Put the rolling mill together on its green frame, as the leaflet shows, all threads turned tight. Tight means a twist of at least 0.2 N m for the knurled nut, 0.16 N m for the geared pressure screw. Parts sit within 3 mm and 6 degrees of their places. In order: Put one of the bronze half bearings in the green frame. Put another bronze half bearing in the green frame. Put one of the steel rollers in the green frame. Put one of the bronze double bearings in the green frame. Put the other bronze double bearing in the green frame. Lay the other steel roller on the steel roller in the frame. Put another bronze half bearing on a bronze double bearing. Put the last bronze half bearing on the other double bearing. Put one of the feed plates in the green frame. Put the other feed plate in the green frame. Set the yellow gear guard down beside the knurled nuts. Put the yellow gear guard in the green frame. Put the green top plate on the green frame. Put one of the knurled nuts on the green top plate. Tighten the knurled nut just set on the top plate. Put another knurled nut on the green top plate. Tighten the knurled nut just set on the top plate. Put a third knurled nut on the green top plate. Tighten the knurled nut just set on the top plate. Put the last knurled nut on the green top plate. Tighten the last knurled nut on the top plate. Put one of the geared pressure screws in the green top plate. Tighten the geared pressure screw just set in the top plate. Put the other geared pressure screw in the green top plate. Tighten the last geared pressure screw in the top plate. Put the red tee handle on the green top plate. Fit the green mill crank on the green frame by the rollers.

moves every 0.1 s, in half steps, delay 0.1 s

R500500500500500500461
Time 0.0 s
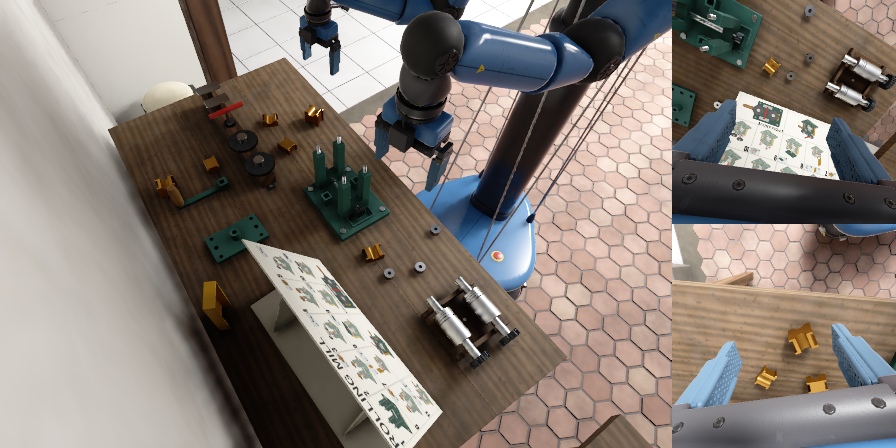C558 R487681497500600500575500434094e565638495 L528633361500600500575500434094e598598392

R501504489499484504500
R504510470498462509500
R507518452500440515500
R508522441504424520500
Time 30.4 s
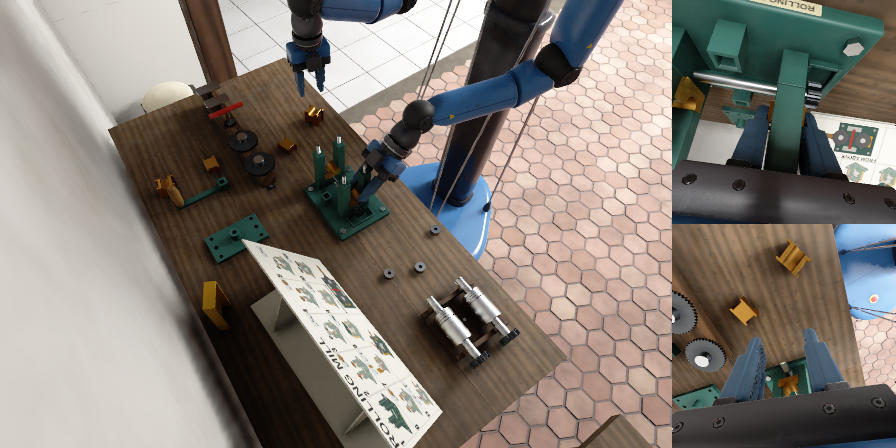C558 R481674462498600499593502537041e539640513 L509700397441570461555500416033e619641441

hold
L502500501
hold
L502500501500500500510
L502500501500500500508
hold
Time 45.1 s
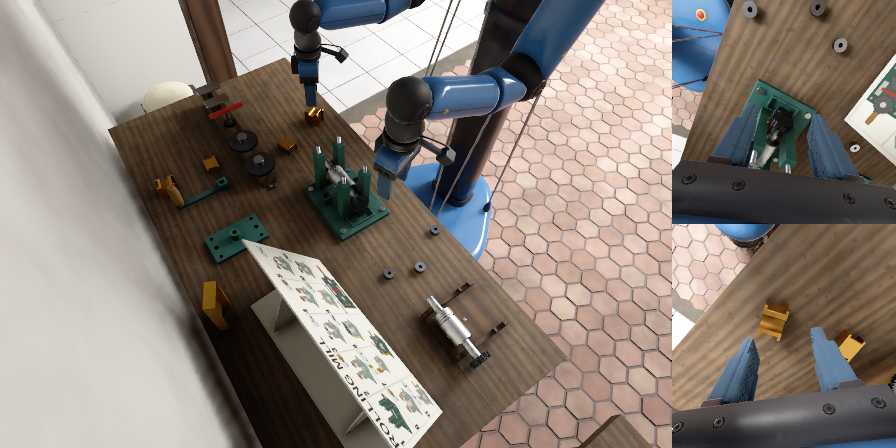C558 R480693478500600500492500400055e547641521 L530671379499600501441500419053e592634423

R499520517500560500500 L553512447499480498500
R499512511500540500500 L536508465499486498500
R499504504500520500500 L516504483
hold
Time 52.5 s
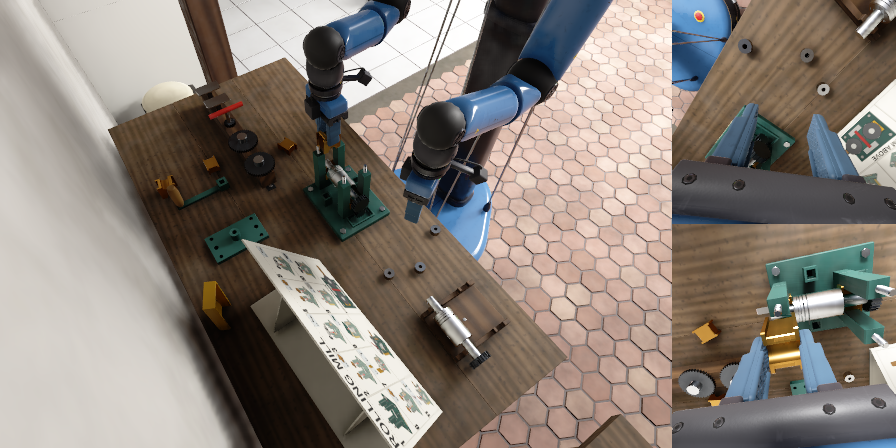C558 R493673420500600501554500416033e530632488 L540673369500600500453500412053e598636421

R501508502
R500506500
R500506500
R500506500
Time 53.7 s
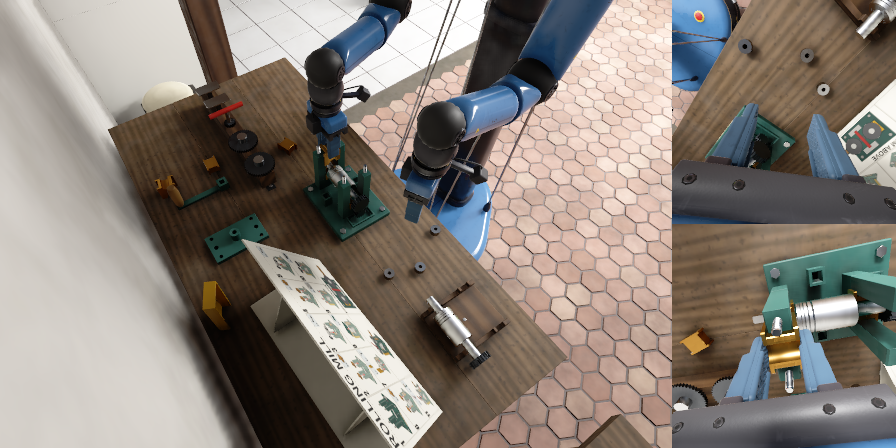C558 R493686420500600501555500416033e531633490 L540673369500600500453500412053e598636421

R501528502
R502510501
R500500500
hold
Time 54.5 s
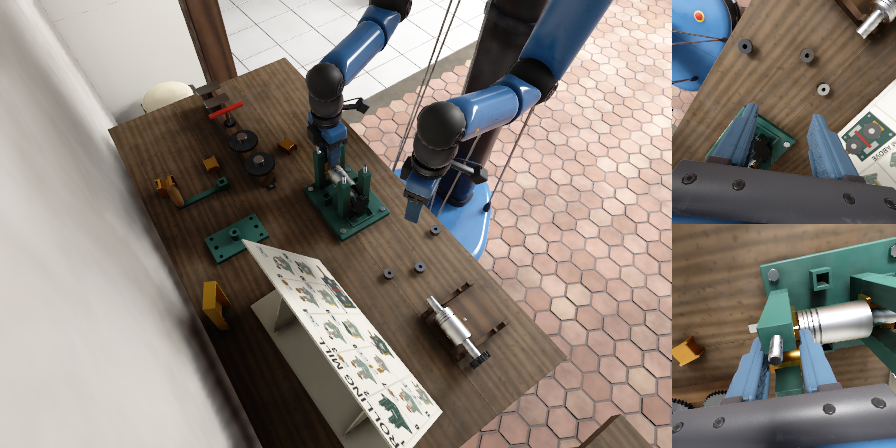C558 R493692420500600500555500416033e531634490 L540674369500600500453500412053e598636421

hold
R500496500500500500500
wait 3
R500500500500500500510
R500500500500500500508
hold
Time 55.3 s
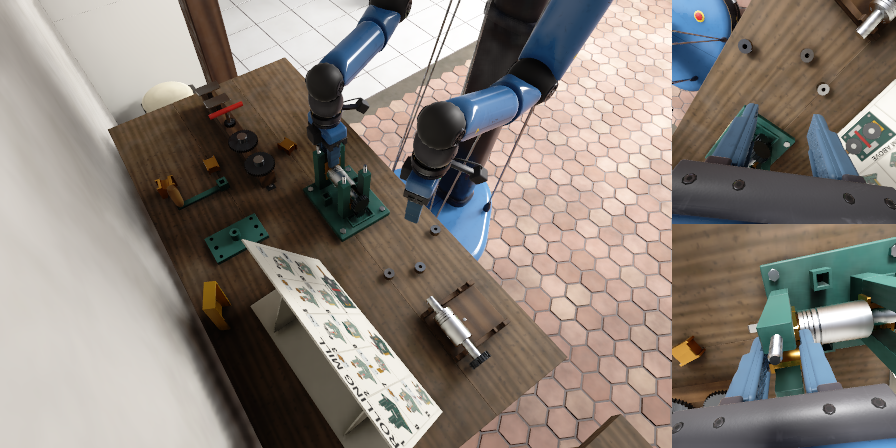C558 R493692420501600500555500416033e531633490 L540673369500600500452500412053e598636421

hold
hold
hold
R502494501
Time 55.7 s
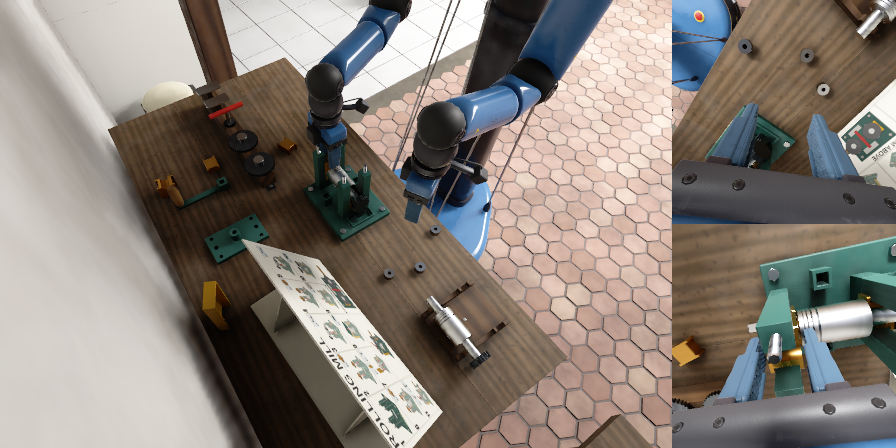C558 R493692420501600500555500416041e531633490 L540673369500600500453500412053e598636421

R502472501
R501446502
R500428500
R495422504500502500514
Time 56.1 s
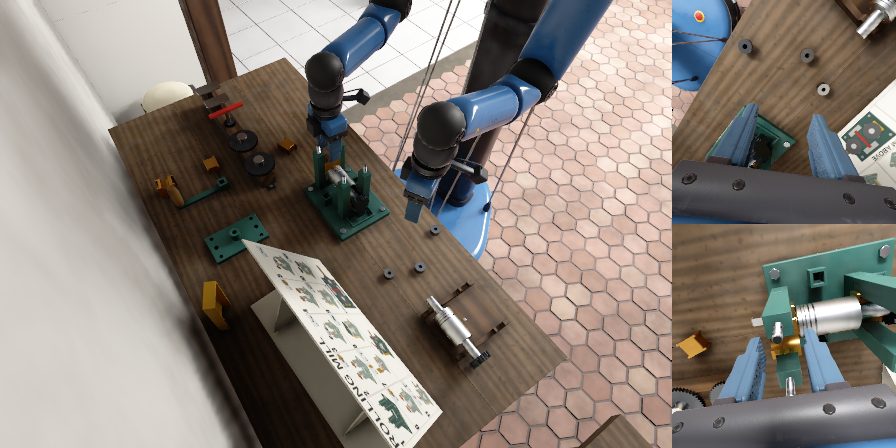C558 R493684420500600500555500416041e531633490 L540673369500600500453500412053e598636421

R474434518500504500500
R450454535500508500500
R429478550500512500500
R419498557502514499500
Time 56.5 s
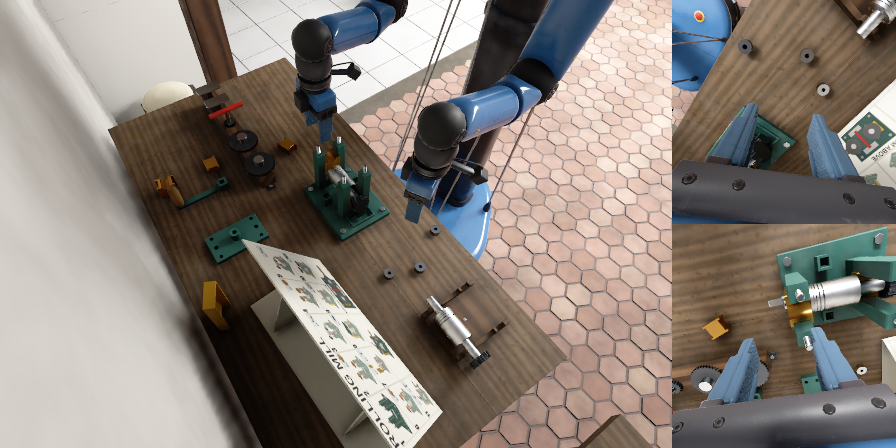C558 R485672425500600499551499414055e528633490 L540673369500600500453500412053e598636421

R415506560502514499500
R417506557501514502500
R417504557501516502500
R419504557501516502500
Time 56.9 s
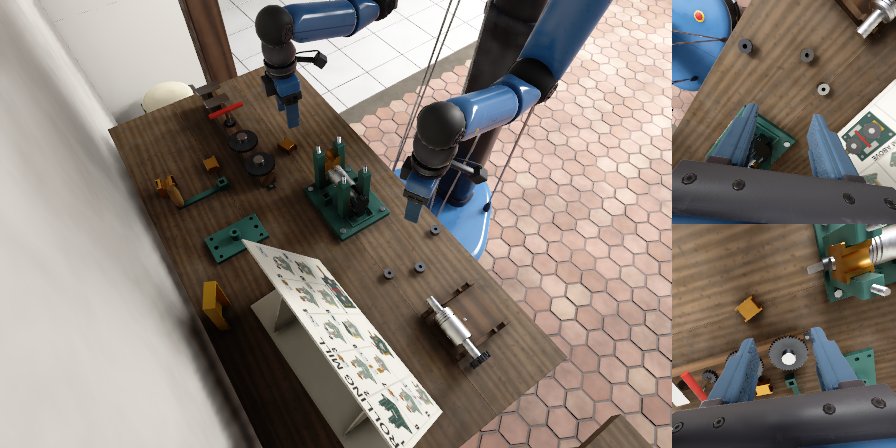C558 R467673438500600500541500409055e522632494 L540673369500600500452500412053e598636421

R420506556501514502500
R431512549500512500500
R453524532
R480532516501504502500
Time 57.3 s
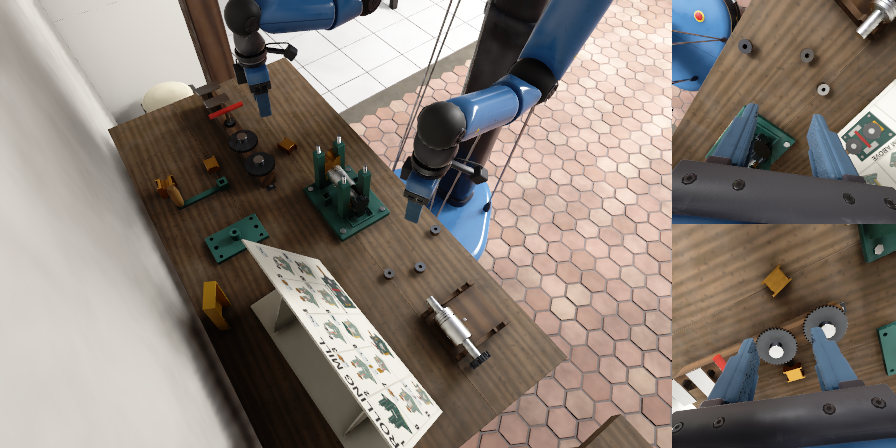C558 R450675449501600500531499405055e514630496 L540673369500600500453500412053e598636421

R493520504
R500506500
hold
hold
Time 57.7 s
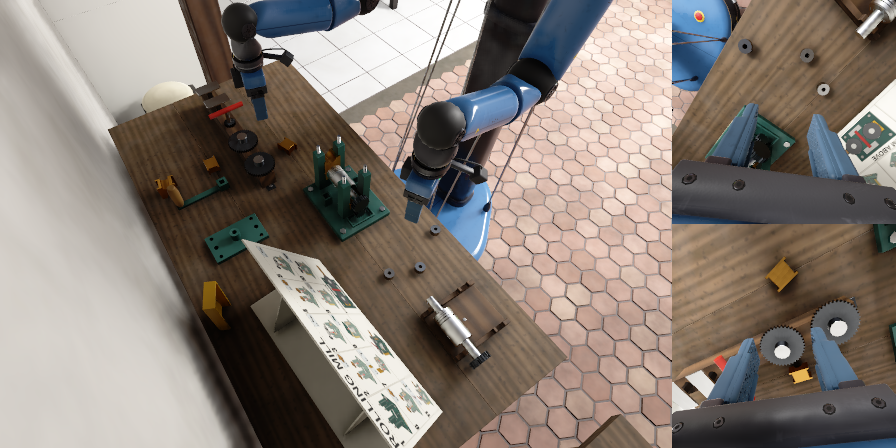C558 R449679450500600500530500405055e513630497 L540673369500600500452500412053e598636421

hold
B503499501
B508498504
B513497507
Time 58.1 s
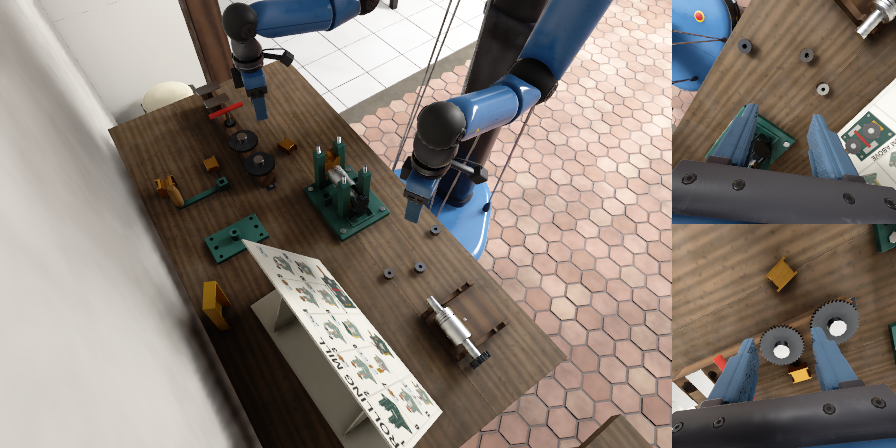C558 R448679450499600500531500405055e513630496 L540673369499600500453500412053e597636421

B517496509
B521495510
B525494512
B528493514
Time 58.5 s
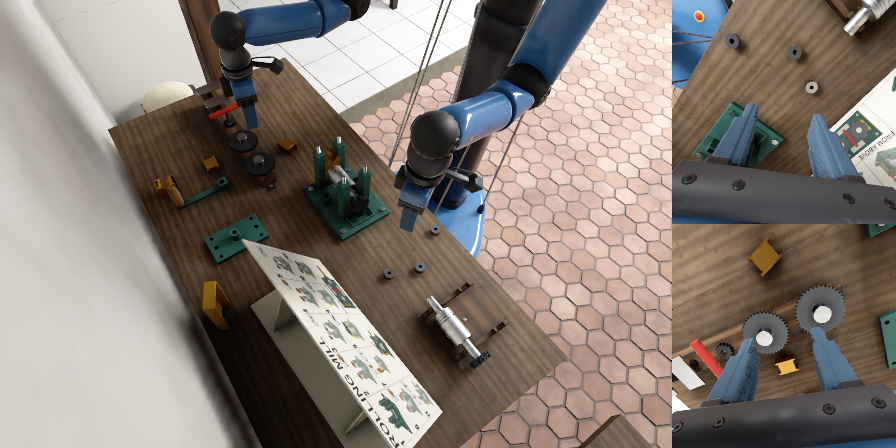C558 R442679441499600500533500406055e507630491 L536673363500600500455500411053e593636417

B531492516
B532492516
B533492516
B533492517
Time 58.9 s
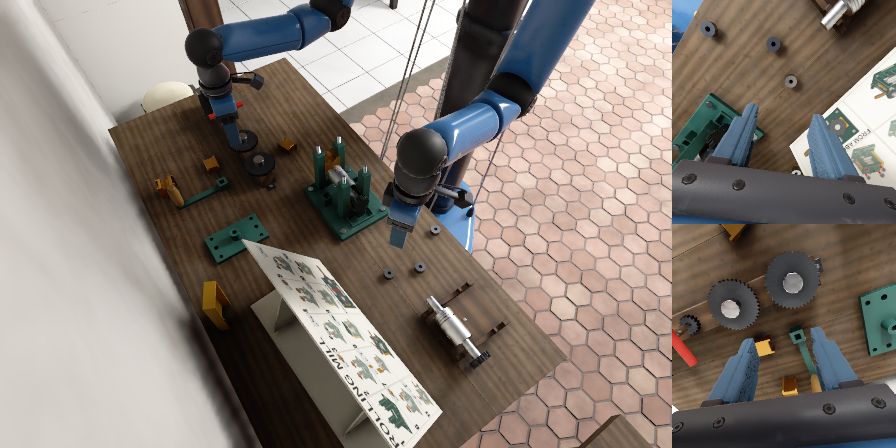C558 R433679427500600500538500407055e495630480 L530673353500600500460500409053e584636410

B532492517
B531492515
B529493514
B526494513
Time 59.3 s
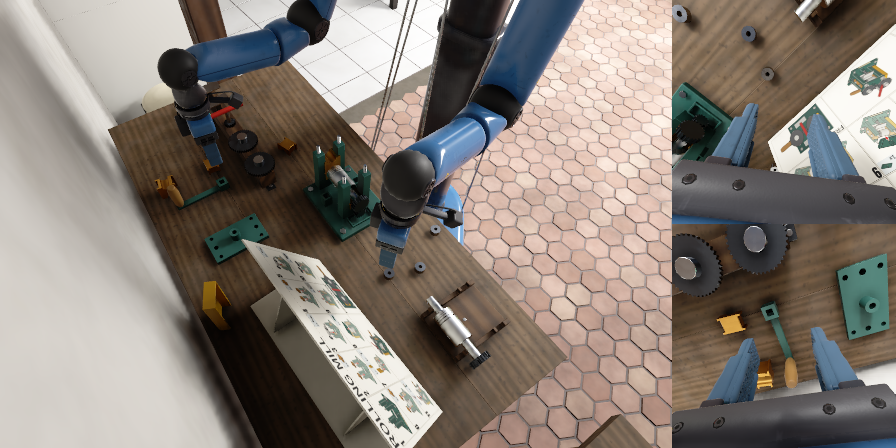C558 R423679412500600500542500409055e483630468 L524674343500600500464500407053e576636403

B522495512
B518495509
B514496507
B509498505
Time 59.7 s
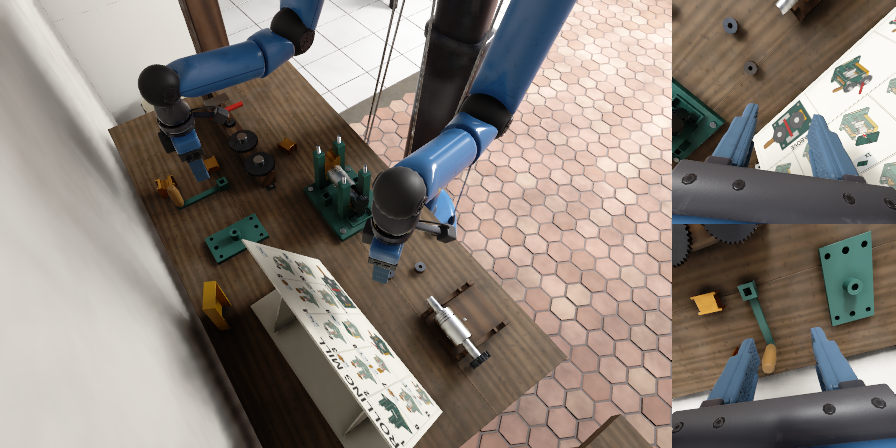C558 R418679402500600500545500411055e475630459 L521674336500600500467500406053e570636397

B504499502
hold
R503496503
hold
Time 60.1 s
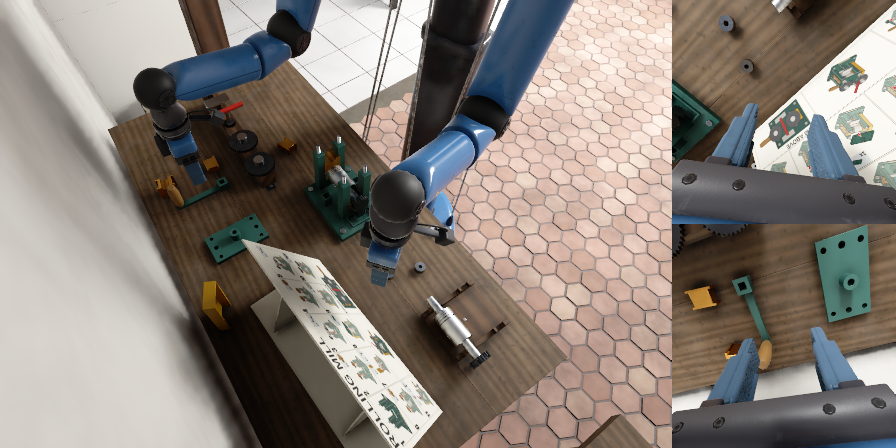C558 R417679400500600500546500411055e473630456 L520673335500600500468500405053e568636396

hold
hold
hold
R500506500e500508500 L500506500e500508500
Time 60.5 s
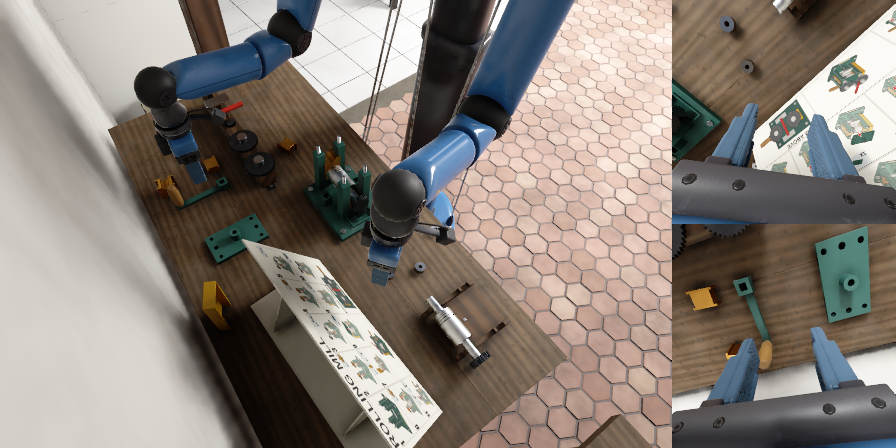C558 R417679400500600500546500411055e473630457 L520673335500600500468500405053e568636396

R501520502e500522500 L501520502e500522500
R501536502e500536500 L501536502e500536500
R500548500e500542500 L500548500e501542502
R499552498e500542500 L499552498e502542501
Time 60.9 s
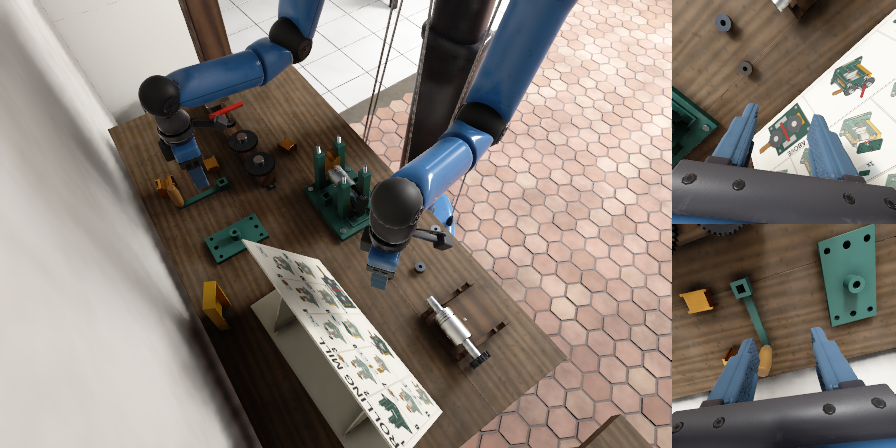C558 R417685400500600500546500411055e473635457 L520680335500600500468500405053e568640396

R499544498e500540500 L500546500e501540502
R500538500e500540500 L500538500e500540500
R501536502e500542500 L501536502e500540500
R501530502e500540500 L502528501e499540498
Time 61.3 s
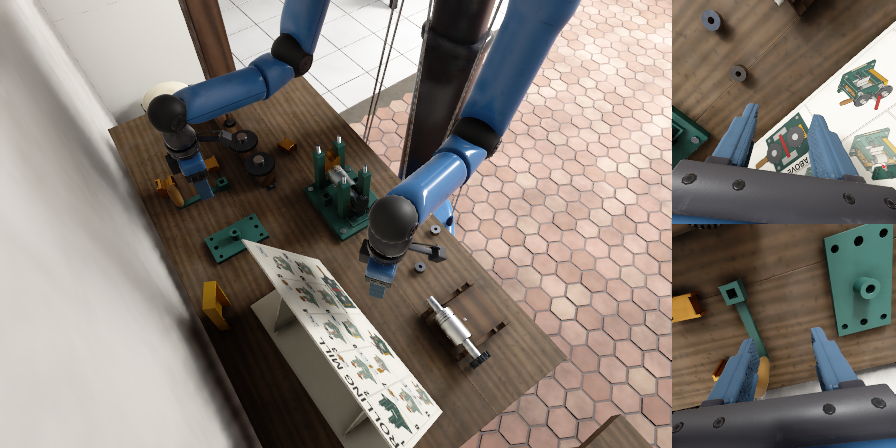C558 R417695400500600500546500411055e473644457 L520690335500600500468500405053e569649396

R500514500e500528500 L502514499e499528498
R500502500
L500500500
hold
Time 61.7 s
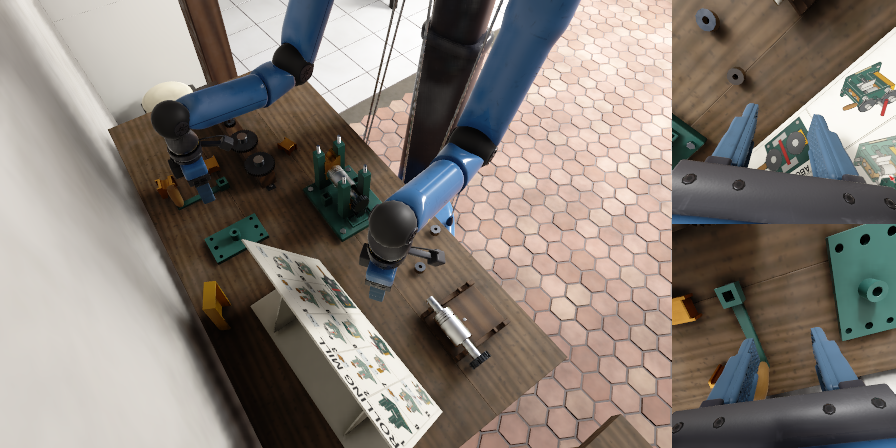C558 R417698400499600500546500411055e473650456 L520692335500600500468500405053e568655396

hold
R489480505500502500500
R471464515500504500500
R443472525500508500500
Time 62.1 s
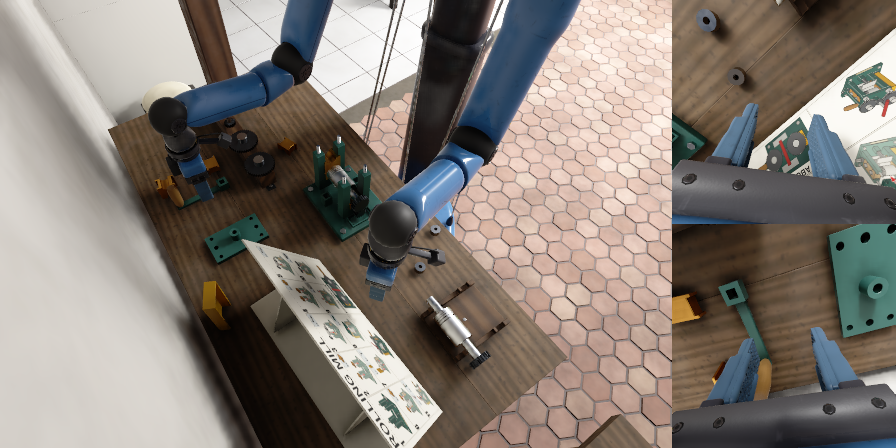C558 R415695401499600500545500411055e472649456 L520693335500600500468500405053e568655396

R423488535500512500500
R412496542500514500500 L498500501
R412498542500514500500
R415500539500512500500
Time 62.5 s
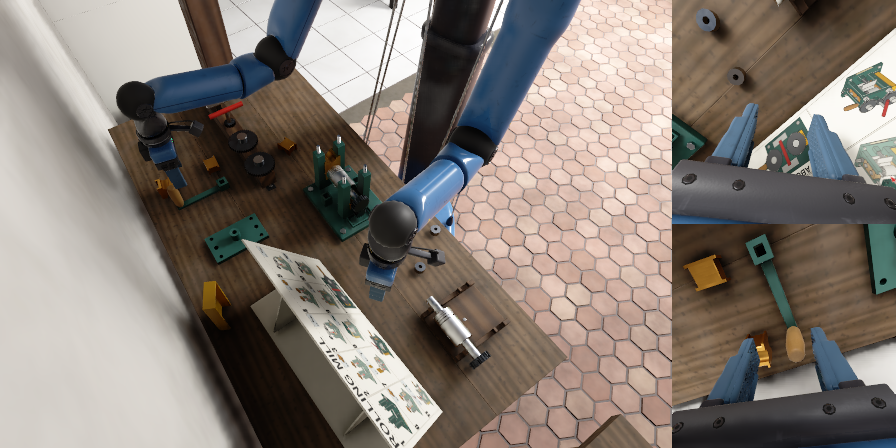C558 R398692409500600500537500407055e463645456 L520693335500600500468500405053e568655396

R425504536500510500500
R449516525500508500500
R476526511
R493520504501502502500
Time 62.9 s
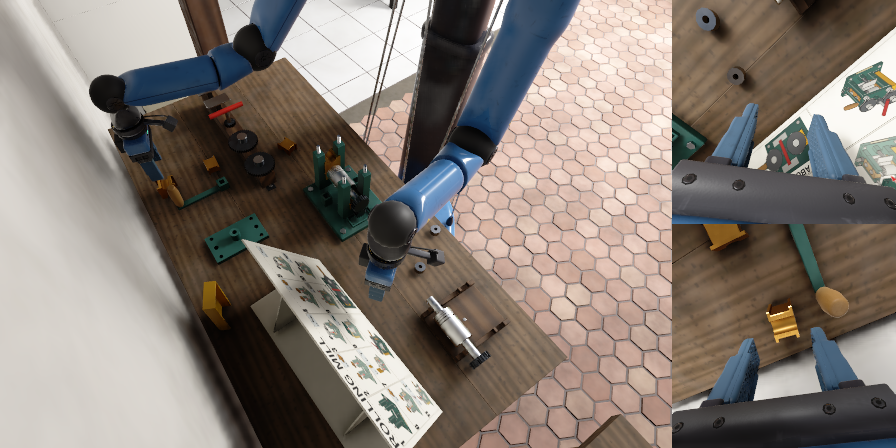C558 R384695415501600500530499405055e453639456 L520693335500600500468500405053e568655396

hold
hold
R502500499
hold
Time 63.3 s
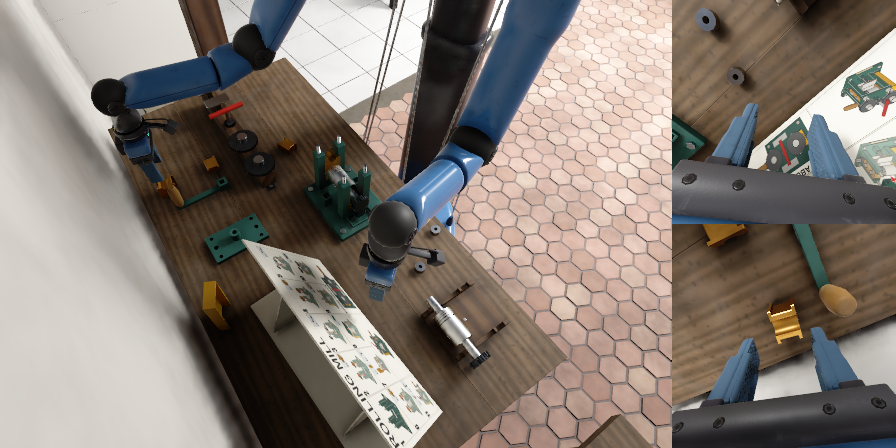C558 R384697416500600500529500404055e452638457 L520693335500600500468500405053e568655396

hold
hold
R499500498
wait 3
R502520501500492500500
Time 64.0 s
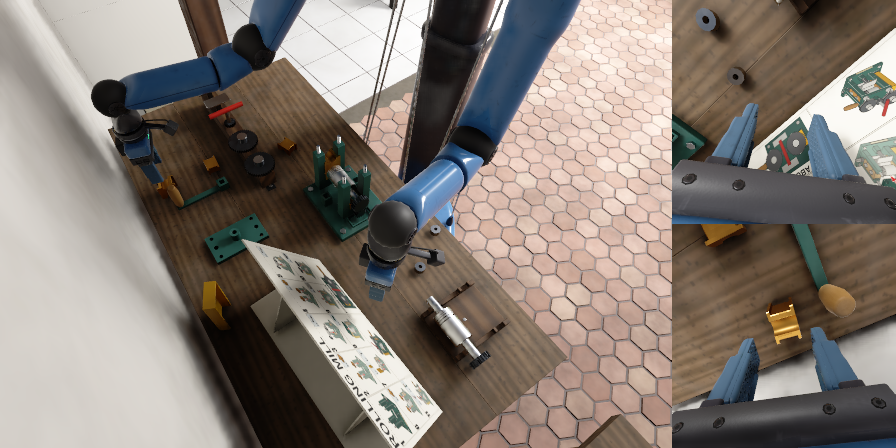C558 R384697415500600500529500404055e452638456 L520693335500600500468500405053e568655396

R504542501500486500500
R504550501500486500500
R502546499500490500500
R502538499
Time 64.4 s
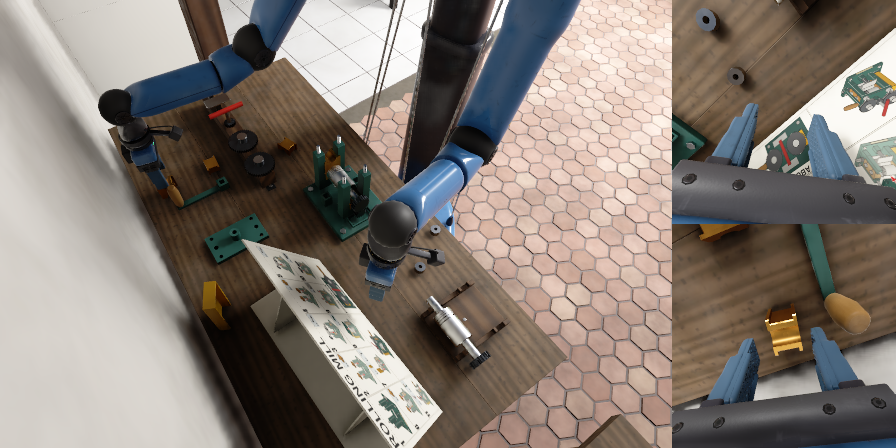C558 R384704415500600500537500407055e452638456 L520693335500600500468500405053e568655396

R500528500499498502460
R500516500499500502460
R500508500500500500460
hold
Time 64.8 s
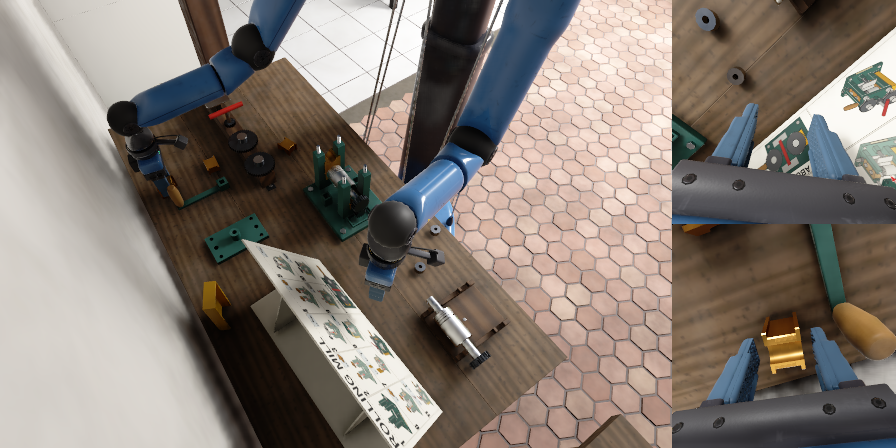C558 R384711415500600500539500408055e452638456 L520693335500600500468500405053e568655396

R500500500500500500460
R500498500500500500467
hold
hold
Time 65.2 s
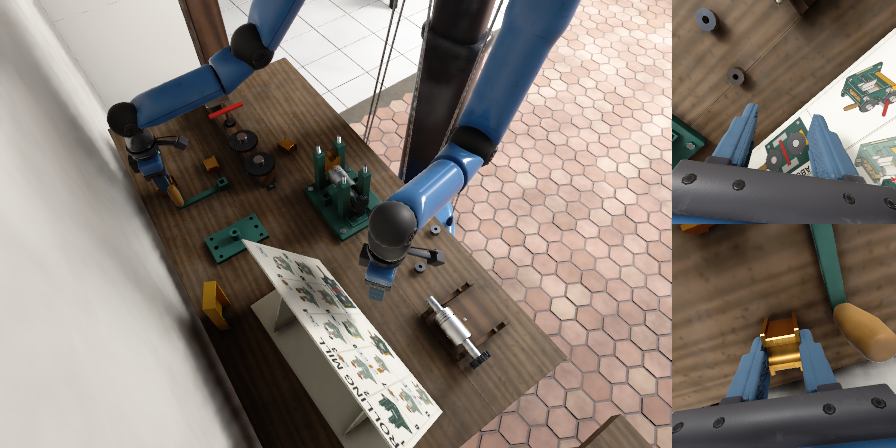C558 R384712415500600500539500408033e452638456 L520693335500600500468500405053e568655396

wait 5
R500496500
hold
hold
R501466502 L500474500493500506500
R501432502 L499448498486500510500
R502406499 L499432498483500513500
R510396499 L500428500484500515500
